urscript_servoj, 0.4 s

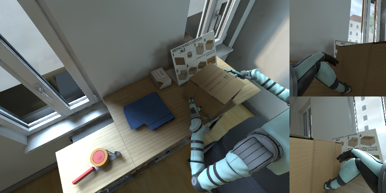R joints 13 35 -6 91 129 -53 -14, 495 -202 89, 7 89 -44, 89 15 44, 70, tips 13 -2 104, 18 81 105, 4 81 105. L joints 1 35 -26 121 6 -16 83, 434 111 87, 40 -80 -45, -88 -20 -42, 70, tips 13 2 104, 18 -80 105, 4 -81 105. Torso joints 249. Base. Camera 106 625 983, 52 -21 -83, -47 -88 -7
servoj([0.2315, 0.6193, -0.0986, 1.5960, 2.2468, -0.9232, -0.2418]) # right
rq_move(33) # right
set_thumb([0.013, -0.002, 0.104]) # right
set_index([0.018, 0.081, 0.105]) # right
set_middle([0.004, 0.081, 0.105]) # right
servoj([0.0109, 0.6153, -0.4560, 2.1066, 0.0973, -0.2788, 1.4438]) # left
rq_move(35) # left
set_thumb([0.013, 0.002, 0.104]) # left
set_index([0.018, -0.080, 0.105]) # left
set_middle([0.004, -0.081, 0.105]) # left
set_torso([0.249])
set_base([0.000, 0.000, 0.0000])

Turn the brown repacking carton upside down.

servoj([0.2271, 0.6122, -0.1061, 1.6055, 2.2289, -0.9011, -0.2339]) # right
rq_move(34) # right
set_index([0.018, 0.080, 0.105]) # right
servoj([0.0072, 0.6051, -0.4549, 2.1059, 0.0891, -0.2738, 1.4381]) # left
rq_move(34) # left
set_base([0.000, 0.000, 0.0001])
